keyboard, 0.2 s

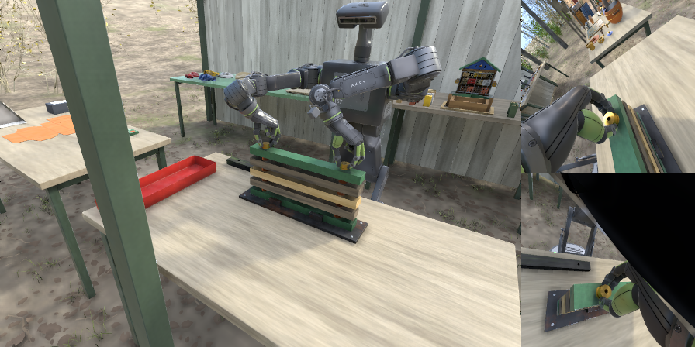R 20 383 997, 1 100 2, 94 -2 34, 19, tips 15 29 124, 23 64 125, 5 63 125, -10 43 56, -22 42 51. L 262 383 823, 0 100 0, -87 0 49, 19, tips 15 -29 124, 23 -62 125, 7 -64 124, -10 -43 56, -22 -42 51. Base. Camera 1399, 0 45 89, 100 0 0

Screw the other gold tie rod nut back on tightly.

R> e6 x15 L> e6 x16 thumb 0 -3 -2
